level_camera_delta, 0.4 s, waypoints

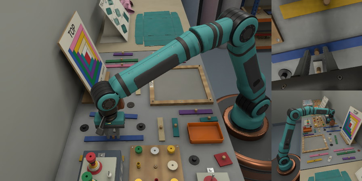R -141 740 552, 0 100 0, -100 0 2, 30. Camera 767, -4 67 74, 100 6 0

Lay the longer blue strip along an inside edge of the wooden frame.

R500503500
